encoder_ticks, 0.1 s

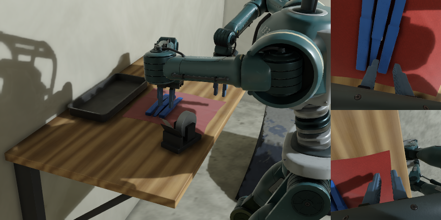R joints 101 62 -120 137 -101 72 -14, 299 -224 54, -1 0 -100, -100 1 1, 21. L joints 83 1 -96 76 84 -83 -15, 452 -67 46, 0 1 -100, -100 1 0, 30. Torso joints 420. Base. Camera -41 1168 683, 33 -83 -45, -92 -38 2
3199,2753,680,3605,898,2870,1884,21,2990,2060,959,2909,3006,1105,1876,30,420,0,0,2048

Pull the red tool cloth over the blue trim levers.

3200,2755,680,3606,898,2870,1883,21,3003,2141,958,3036,3007,1099,1921,30,420,0,0,2048
